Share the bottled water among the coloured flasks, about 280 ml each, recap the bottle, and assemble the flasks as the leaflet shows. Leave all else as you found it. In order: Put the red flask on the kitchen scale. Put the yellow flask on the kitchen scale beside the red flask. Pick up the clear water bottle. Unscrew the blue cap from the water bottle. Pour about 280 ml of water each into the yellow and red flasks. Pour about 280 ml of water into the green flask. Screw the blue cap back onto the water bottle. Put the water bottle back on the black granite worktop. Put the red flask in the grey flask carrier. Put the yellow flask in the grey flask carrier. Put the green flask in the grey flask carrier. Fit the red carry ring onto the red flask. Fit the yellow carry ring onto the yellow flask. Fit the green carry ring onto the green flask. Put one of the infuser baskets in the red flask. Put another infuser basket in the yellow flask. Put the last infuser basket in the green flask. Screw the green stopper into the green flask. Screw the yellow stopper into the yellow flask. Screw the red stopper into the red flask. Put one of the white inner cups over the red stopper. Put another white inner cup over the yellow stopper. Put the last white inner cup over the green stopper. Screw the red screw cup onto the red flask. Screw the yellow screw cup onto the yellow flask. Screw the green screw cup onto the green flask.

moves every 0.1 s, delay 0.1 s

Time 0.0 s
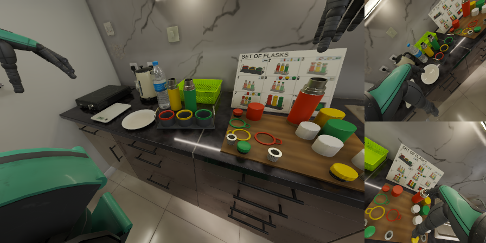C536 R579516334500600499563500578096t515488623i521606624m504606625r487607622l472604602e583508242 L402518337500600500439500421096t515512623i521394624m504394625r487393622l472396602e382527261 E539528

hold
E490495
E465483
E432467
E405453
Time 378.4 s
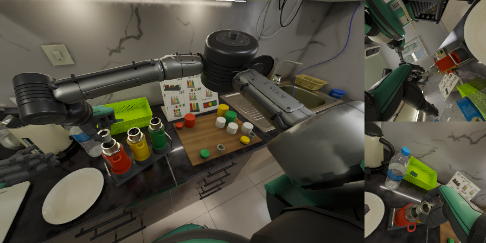C542 R436577318499600501482499598024t515528624i523566625m506567625r490543556l478542551e523521318 L396582301537521590407500538096t515512623i522395624m504394625r487393621l472395602e379548192 E477540

hold
hold
hold
hold
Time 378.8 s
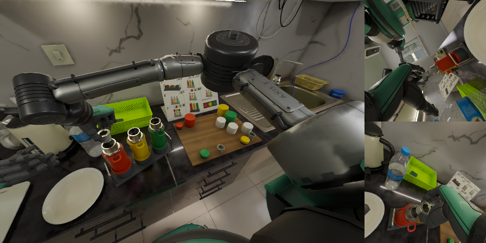C542 R436577318499600501482499598024t515528624i523566625m506567625r490543556l478542551e523521318 L396582301537521590407500538096t515512623i522395624m504394625r487393621l472395602e379548192 E477540

hold
hold
hold
hold
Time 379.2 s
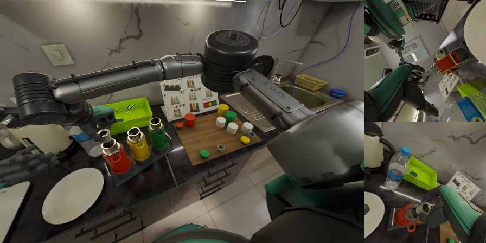C542 R436577318499600501482499598024t515528624i523566625m506567625r490543556l478542551e523521318 L396582301537521590407500538096t515512623i522395624m504394625r487393621l472395602e379548192 E477540

hold
hold
hold
R499504499502500499500
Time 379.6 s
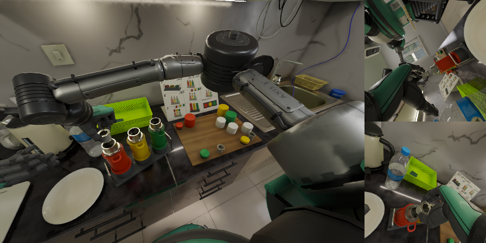C542 R436577318499600501482499598024t515528624i523566625m506567625r490543556l478542551e523521318 L396582301537521590407500538096t515512623i522395624m504394625r487393621l472395602e379548192 E477540

R498508498504500498500
R498509497503500498500
R499509499
R500510500
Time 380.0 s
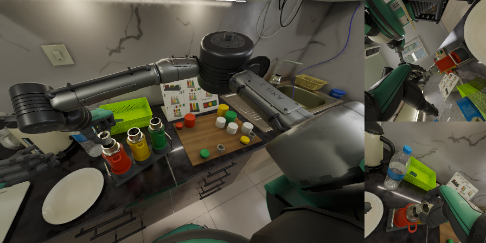C542 R436580318502600504482496598024t515528624i523566625m506567625r490543555l478542551e520522317 L396582301537521591407500538096t515512623i522395624m504394625r487393621l472395602e379548192 E477540

R500509500
R500509500
R500508500
hold
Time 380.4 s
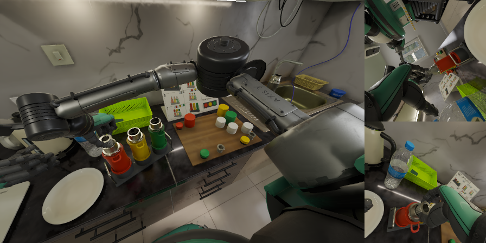C542 R436585318502600504482496598024t515528624i523566625m506567625r490543556l478542551e520524317 L396582301537521590407500538096t515512623i522395624m504394625r487393621l472395602e379548192 E477540

hold
R501500500
hold
hold
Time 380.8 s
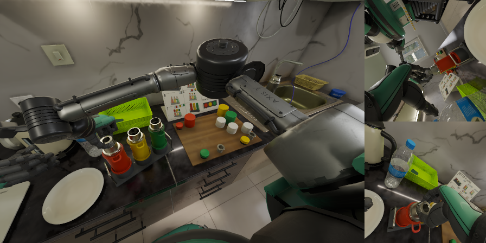C542 R436585318502600504482496598024t515528624i523566625m506567625r490543555l478542551e520524318 L396582301537521590407500538096t515512623i522395624m504394625r487393621l472395602e379548192 E477540

hold
hold
hold
hold
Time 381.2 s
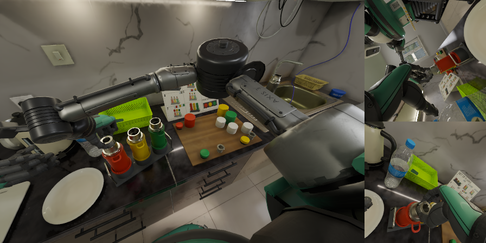C542 R436585318502600504482496598024t515528624i523566625m506567625r490543555l478542551e520524318 L396582301537521590407500538096t515512623i522395624m504394625r487393621l472395602e379548192 E477540

hold
hold
Rt501507499m500495499
R500499500t500503500i500498500m500498500
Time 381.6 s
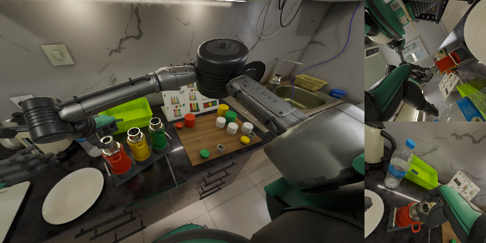C542 R436585318502600504482496598024t515528624i523566625m506567625r490543555l478542551e520524318 L396582301537521590407500538096t515512623i522395624m504394625r487393621l472395602e379548192 E477540

Rt500499500i500501500m500501500
hold
Rt500499500i500502500m500502500
Rt500498500i500503500m500502500
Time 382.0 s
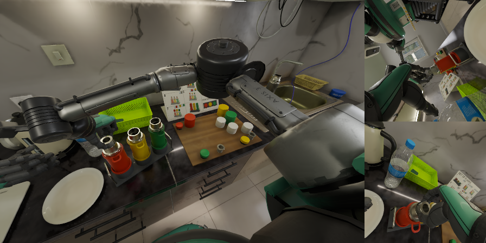C542 R436585318502600504482496598027t515526624i523567625m506569625r490543555l478542551e520524318 L396582301537521590407500538096t515512623i522395624m504394625r487393621l472395602e379548192 E477540

Rt500495500i500505500m500505500r500500501
Rt500489500i500511500m500510500r500499502l500499501
Rt500486500i500514500m500513500r500498506l501498505
R500498499r500499504l500498504
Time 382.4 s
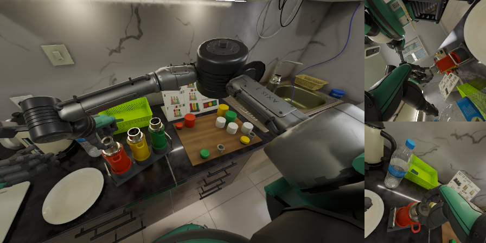C542 R436585318502600504482496598042t515519624i523575625m506576626r490542557l478541551e520524318 L396582301537521590407500538096t515512623i522395624m504394625r487393621l472395602e379548192 E477540

R501490499r500499507l501498504e501493499
R504483500500498500500l500499505e505489500
R516482500500493500500r500499505e523488507
R530486498500487500500t500499500e538491512
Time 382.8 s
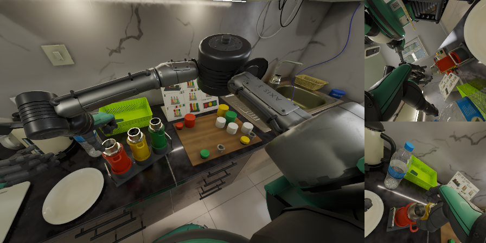C542 R437581318502600504480496598058t515510624i523584625m506584625r490540564l479539558e524521319 L396583301537521591407500538096t515512623i522395624m504394625r487393621l472395602e379548192 E477540

R538494498500483500500e547495513
R541504498499482499500e552500512
R541510498499482499500e554504509
R540513498499482499500e554507505
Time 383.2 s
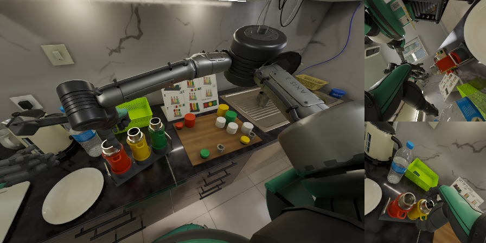C542 R453580316501600504457497590059t515510624i523584625m506584625r490540566l478539559e545520324 L396582301537521590407500538096t515512623i522395624m504394625r487393621l472395602e378548192 E477540

R540516497499482499500e555510501
R540515498499481500500e559512496
R541516498499481500500e559512490
R541516498499482499500
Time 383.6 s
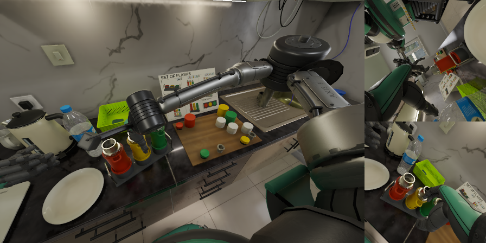C542 R470586316500600504433497575059t515510624i523584625m506584625r490540566l478539559e570525322 L396583301537521590407500538096t515512623i522395624m504394625r487393621l472395602e379548192 E477540

R540516500499482499500
R539515502500482500500
R539515504500482500500
R539516505499482499500
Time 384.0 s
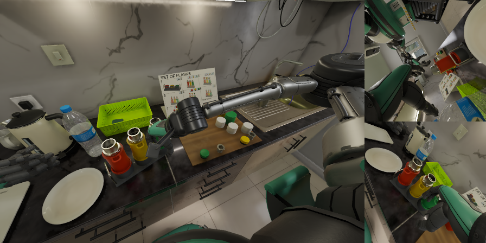C542 R487593315499600503416498554059t515510624i523584625m506584625r490540566l478539559e595531311 L396583301537521590407500538096t515512623i522395624m504394625r487393621l472395602e379548192 E477540

R538516507499481499500
R538516510499481499500
R537515512500482499500
R537515514500482499500
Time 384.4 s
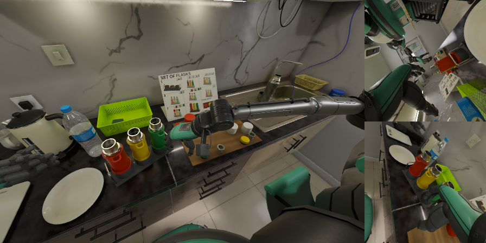C542 R503600319500600502405499530059t515510624i523584625m506584625r490540566l478539559e610537296 L396582301537521590407500538096t515512623i522395624m504394625r487393621l472395602e378548192 E477540

R536515516500481500500
R536516517499481500500
R535516519499481499500
R535516520500481499500
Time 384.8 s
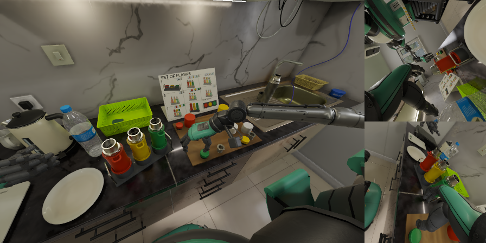C542 R519607326499600501400499504059t515510624i523584625m506584625r490540566l478539559e615539288 L396582301537521590407500538096t515512623i522395624m504394625r487393621l472395602e378548192 E477540

R535515520500480500500
R535515519500481500500
R534515520500481499500
R534515520500481499500
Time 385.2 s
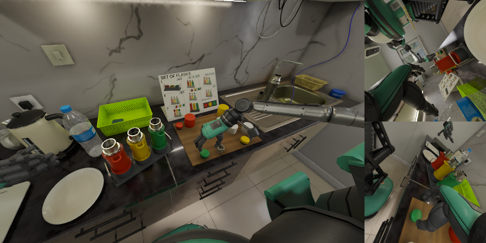C542 R534613334499600501403499476059t515510624i523584625m506584625r490540566l478539559e614539289 L396583301537521591407500538096t515512623i522395624m504394625r487393621l472395602e379548192 E477540

R534515519500481499500
R532515518500483499500e491498516
R526512515500486499500e490496515
R518507511500490500500
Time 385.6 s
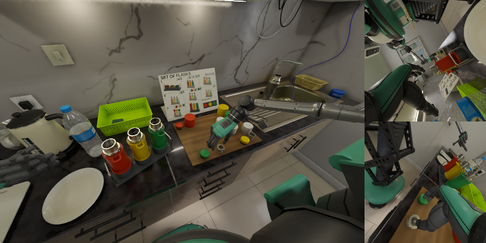C542 R548620342500600500412500452059t515510624i523584625m506584625r490540566l478539559e610539295 L396583301537521591407500538096t515512623i522395624m504394625r487393621l472395602e378548192 E477540

R509504505
R503502501500499499500
hold
hold
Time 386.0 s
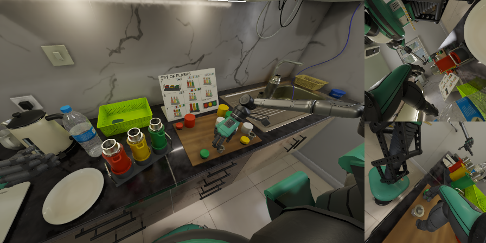C542 R552622344500600500416500447059t515510624i523584625m506584625r490540566l478539559e609539297 L396583301537521590407500538096t515512623i522395624m504394625r487393621l472395602e379548192 E477540

hold
hold
hold
hold
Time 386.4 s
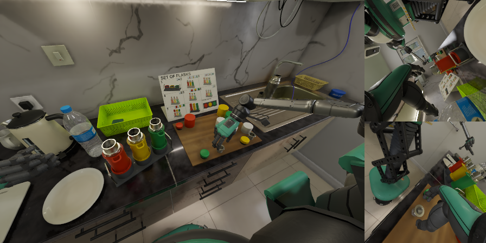C542 R552622344501600500415500447059t515510624i523584625m506584625r490540566l478539559e609539297 L396583301537521590407500538096t515512623i522395624m504394625r487393621l472395602e379548192 E477540

hold
hold
hold
hold
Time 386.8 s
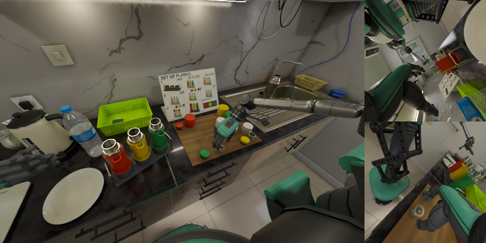C542 R552622344501600500415500447059t515510624i523584625m506584625r490540566l478539559e609539297 L396583301537521590407500538096t515512623i522395624m504394625r487393621l472395602e379548192 E477540

hold
hold
hold
hold
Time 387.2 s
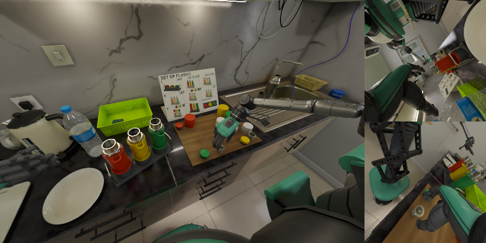C542 R552622344501600500415500447059t515510624i523584625m506584625r490540566l478539559e609539297 L396583301537521590407500538096t515512623i522395624m504394625r487393621l472395602e379548192 E477540

hold
R500507500t500506500i500495500m500495500
R500515501500499500500
R499519501i500495500m500495500
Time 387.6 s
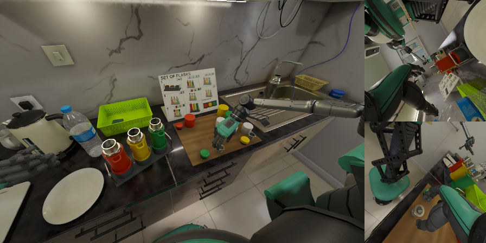C542 R552624344501600500416500446055t515512624i523582625m506582626r490540566l478539559e608539298 L396583301537521591407500538096t515512623i522395624m504394625r487393621l472395602e379548192 E477540

R500517501t501503500i500499500m500498499
R500510500t501508500i500497500m500497499r500501498l501501498
Rt500501500i500499500m500499500r499500500l501500500
R500500500t500504500i500496500m500497500r500500499
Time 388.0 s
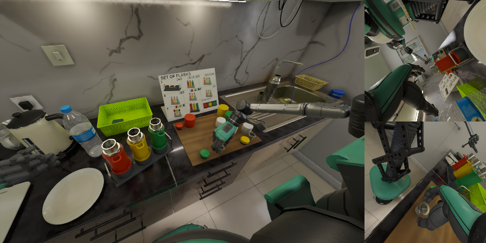C542 R552630345501600500416500446044t515518624i523578625m506578625r490540565l479539558e607540300 L396583301537521590407500538096t515512623i522395624m504394625r487393621l472395602e379548192 E477540

Rt500497500i500501500m500501500r500500501
Ri500501500m500501500l500500501
hold
Rt500504500i500495500m500495500
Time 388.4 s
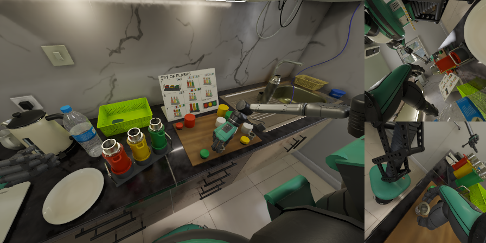C542 R552630345501600500416500446046t515517624i523578625m506578625r490540566l479539559e607540300 L396583301537521590407500538096t515512623i522395624m504394625r487393621l472395602e379548192 E477540

R500500499t500511500i500489500m500489500
R500501499t500511500i500488500m500489500
R500501500t500503500i500499500m500499500
Rt500506499i500499499m500499499r500500498l500500498
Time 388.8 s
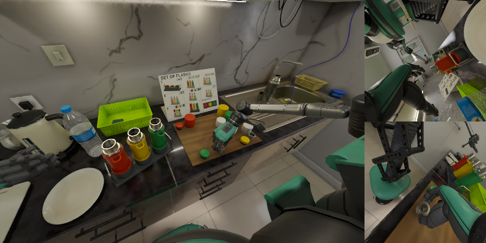C542 R552630345501600500416500446029t515525624i524568626m506568625r490540566l479539560e607540300 L396583301537521590407500538096t515512623i522395624m504394625r487393621l472395602e379548192 E477540

Rt501510497i499497498m500498498r500500497
Rm500496499l501500497
Rt501508498i499494499m500495499r500500497l501501497
R500496500t500506499r500500497
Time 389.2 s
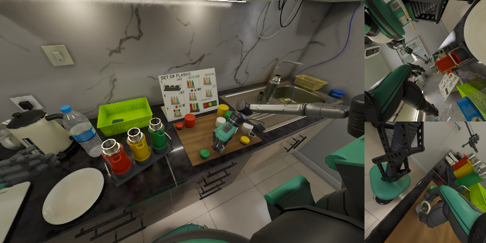C542 R552630345501600500416500446025t516529623i523569625m506569624r490540563l479539557e607540300 L396583301537521590407500538096t515512623i522395624m504394625r487393621l472395602e379548192 E477540

R500488500l500500498
R496478499t500507499r500500497l500500498
R488467498t500508498i500495499l500500498
R478461497
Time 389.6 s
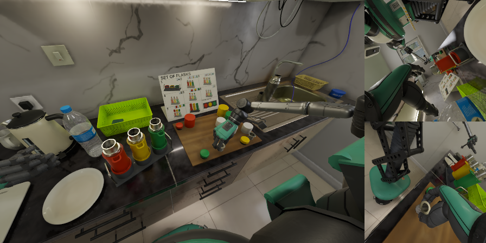C542 R550623344501600500416500446025t515528624i523568625m506567624r490540560l479540554e609539298 L396583301537521590407500538096t515512623i522395624m504394625r487393621l472395602e378548192 E477540

R469462496t500509498m500496499r500501497l500501498
R461467495
R456471495e489490514
R454474495e485487518
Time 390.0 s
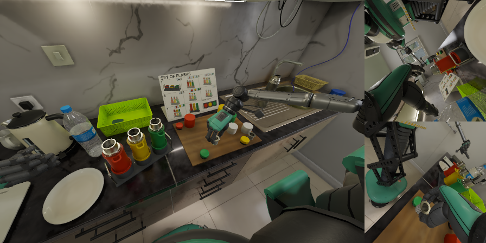C542 R536608343501600500416501446024t515528623i524568625m506568625r491541557l479541552e606536301 L396583301537521591407500538096t515512623i522395624m504394625r487393621l472395602e378548192 E477540

R454477494t501508498r499501499l500501499
R453479494
R453479494
R452479494
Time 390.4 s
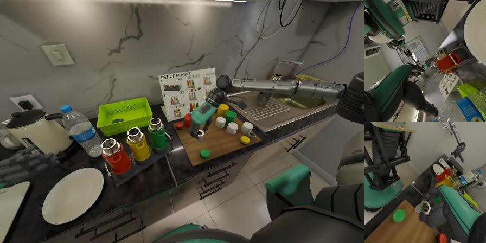C542 R516598340501600500416501446024t515528623i524568625m506568625r490542556l478542551e597531309 L396583301537521591407500538096t515512623i522395624m504394625r487393621l472395602e379548192 E477540

R452479494e472488519
R452479494e471485517
R453479494e468485516
R453480493
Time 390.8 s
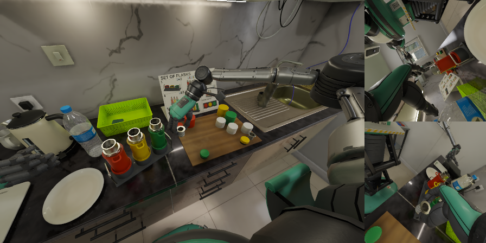C542 R495589338501600500416501446024t515528623i524568625m506568625r490542556l478542551e584525317 L396583301537521590407500538096t515512623i522395624m504394625r487393621l472395602e379548192 E477540

R453479494
R452479494
R452480494e461487509
R452482494e458487507
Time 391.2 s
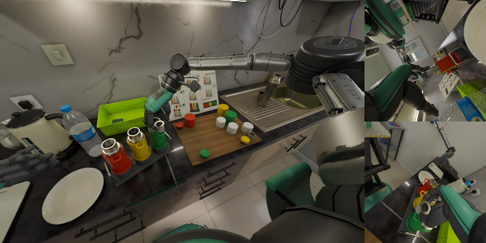C542 R475580335501600500416500446024t515528623i524568625m506568625r490542556l478542551e568521322 L396582301537521591407500538096t515512623i522395624m504394625r487393621l472395602e379548192 E477540

R453485494e458491505
R459492494
R473502496
R487507499
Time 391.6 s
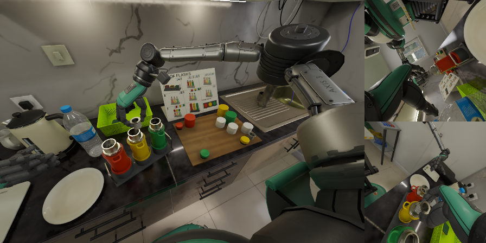C542 R456576333501600500416501446024t515528623i524568625m506568625r490542556l478542551e553519324 L396583301537521590407500538096t515512623i522395624m504394625r487393621l472395602e379548192 E477540

R496505500
R500501500t502508498r500501500
hold
hold
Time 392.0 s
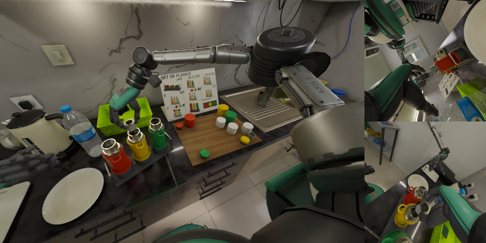C542 R454578333500600500416500446024t515528623i524568625m506567624r490542556l478542551e551520324 L396583301537521590407500538096t515512623i522395624m504394625r487393621l472395602e378548192 E477540

hold
hold
hold
hold
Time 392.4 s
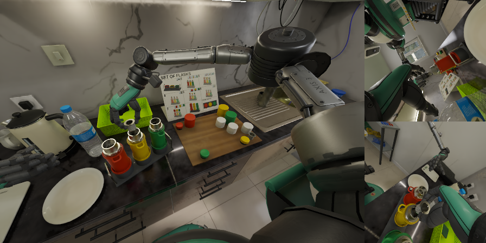C542 R454578333500600500416500446024t516528623i524568625m506567624r490543556l478542551e552520324 L396583301537521590407500538096t515512623i522395624m504394625r487393621l472395602e379548192 E477540

hold
hold
hold
hold
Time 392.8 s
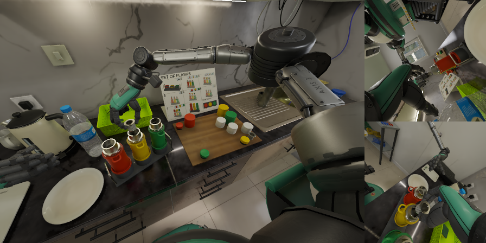C542 R454578333500600500416500446024t516528623i524568625m506567624r490543556l478542551e552520324 L396583301537521590407500538096t515512623i522395624m504394625r487393621l472395602e379548192 E477540

hold
hold
hold
hold
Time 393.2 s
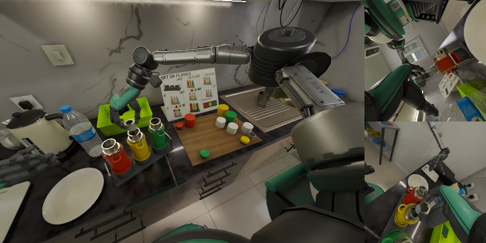C542 R454578333500600500416500446024t516528623i524568625m506567624r490543556l478542551e552520324 L396583301537521590407500538096t515512623i522395624m504394625r487393621l472395602e379548192 E477540

hold
hold
hold
Rt500508498
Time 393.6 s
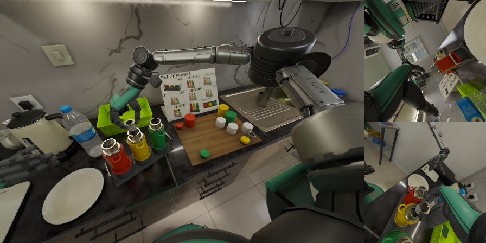C542 R454578333500600500416500446024t516528623i524568625m506567624r490543556l478542551e552520324 L396583301537521590407500538096t515512623i522395624m504394625r487393621l472395602e379548192 E477540

hold
hold
hold
hold
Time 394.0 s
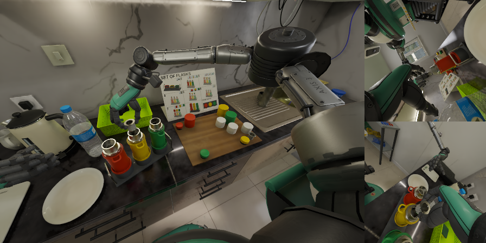C542 R454578333500600500416500446024t516528623i524568625m506567624r490543556l478542551e552520324 L396583301537521590407500538096t515512623i522395624m504394625r487393621l472395602e379548192 E477540

hold
hold
hold
hold
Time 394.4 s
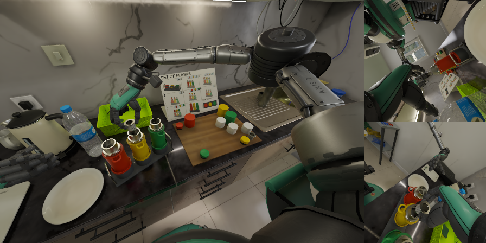C542 R454578333500600500416500446024t516528623i524568625m506567624r490543556l478542551e552520324 L396583301537521590407500538096t515512623i522395624m504394625r487393621l472395602e379548192 E477540

hold
R501504501503500503500
R502508501505500505500
R503509501504500505500
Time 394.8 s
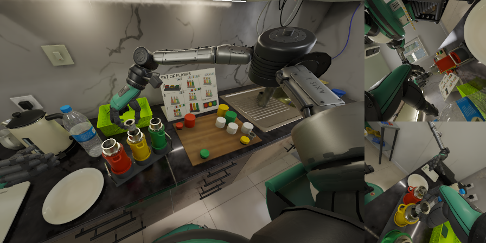C542 R454579333498600503416500446024t515528623i524568625m506567624r490543556l478542551e554521324 L396583301537521590407500538096t515512623i522395624m504394625r487393621l472395602e379548192 E477540

R502509501
R500509500
R500509500
R500509500e499500500
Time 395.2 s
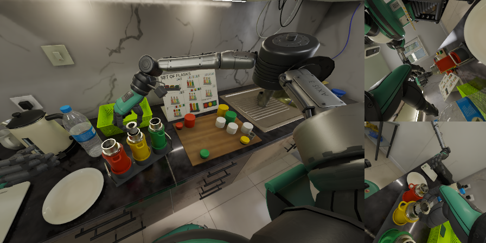C542 R455583333494600505416498446024t515528623i524568625m506567624r490543556l478542551e555523324 L396583301537521590407500538096t515512623i522395624m504394625r487393621l472395602e378548192 E477540

R500509500
hold
hold
hold
